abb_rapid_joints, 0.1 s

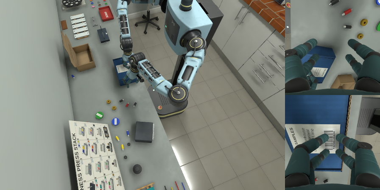R joints 98 17 -120 104 89 -61 -97, 406 -32 951, 4 0 -100, -100 -4 -4, 13, tips 19 -15 131, 19 14 131, -19 14 131, -19 -14 131. L joints 69 54 -80 126 62 -87 -87, 432 169 1021, 26 1 -97, 89 39 24, 60, tips 18 38 131, 19 -38 131, -19 -38 131, -19 38 131. Torso joints 806. Base. Camera 487 708 1883, -11 -44 -89, -96 27 -2
T_ROB_R: MoveAbsJ [98.2,17.5,-120.4,103.8,88.8,-60.9,-97.2], vmax, fine, tool0;
T_ROB_R: g_MoveTo 13.0;
T_ROB_R: Set_thumb [18.5,-14.8,131.2];
T_ROB_R: Set_index [18.6,14.4,131.1];
T_ROB_R: Set_middle [-18.6,14.4,130.7];
T_ROB_R: Set_ring [-18.6,-14.3,130.9];
T_ROB_L: MoveAbsJ [69.0,54.4,-79.6,125.7,61.8,-86.7,-87.0], vmax, fine, tool0;
T_ROB_L: g_MoveTo 59.8;
T_ROB_L: Set_thumb [18.5,38.0,131.3];
T_ROB_L: Set_index [18.6,-38.0,130.9];
T_ROB_L: Set_middle [-18.6,-37.8,131.2];
T_ROB_L: Set_ring [-18.6,37.6,130.9];
Set_torso [805.7];
Set_base [0.0,0.0,0.0];

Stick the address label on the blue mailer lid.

T_ROB_R: MoveAbsJ [96.3,16.6,-121.0,101.8,87.8,-60.0,-97.7], vmax, fine, tool0;
T_ROB_R: Set_thumb [18.5,-15.0,131.3];
T_ROB_R: Set_index [18.6,14.3,131.1];
T_ROB_R: Set_middle [-18.6,14.3,130.7];
T_ROB_R: Set_ring [-18.6,-14.9,131.0];
T_ROB_L: MoveAbsJ [69.0,54.3,-79.7,125.4,61.7,-86.6,-87.2], vmax, fine, tool0;
T_ROB_L: g_MoveTo 60.3;
T_ROB_L: Set_thumb [18.5,38.2,131.3];
T_ROB_L: Set_index [18.6,-38.4,130.8];
T_ROB_L: Set_ring [-18.6,37.9,130.9];
Set_base [0.0,-0.1,0.0];
